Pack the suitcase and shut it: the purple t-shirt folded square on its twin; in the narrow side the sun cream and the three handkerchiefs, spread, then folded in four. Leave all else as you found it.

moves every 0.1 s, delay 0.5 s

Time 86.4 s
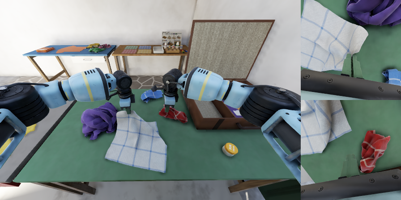C541 R519611348500600500508500600000e578551297 L462611346500600500490500600002e405548295 E500541

R489514499500497500516
R477529498500493500532
R470540498500492500500
R470541498500493500533
R475541498500492500500
R482537499501493500500 L500500500
R491531499501496500500
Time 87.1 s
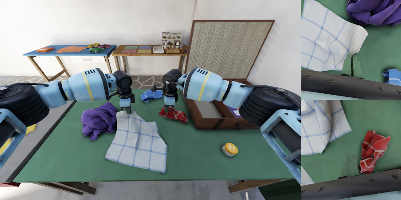C541 R518613348500600500506500600000e576552298 L462611346500600500490500600002e405548295 E500541

R497525499
R499518500
R500512501
R500508500
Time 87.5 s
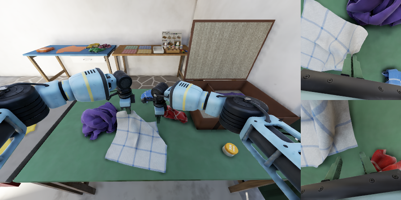C541 R506631347500600499494501600048e564561298 L462611346500600500490500600002e405548295 E500541

R500505500
hold
hold
hold
